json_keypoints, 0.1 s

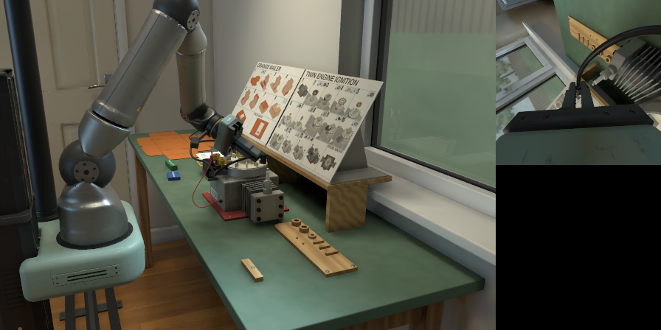R 470 109 209, 59 -64 -49, -4 59 -81, 9. Base. Camera 41 -996 539, 33 90 -29, 94 -35 0
{"arm": {"points": [399.0, 185.4, 268.1, 470.9, 100.6, 220.9, 469.7, 117.4, 197.6]}, "base": [0.0, 0.0, 0.000]}

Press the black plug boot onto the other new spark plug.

{"arm": {"points": [403.5, 189.5, 244.3, 482.5, 106.7, 206.8, 482.2, 116.9, 189.2]}, "base": [0.0, 0.2, 0.000]}
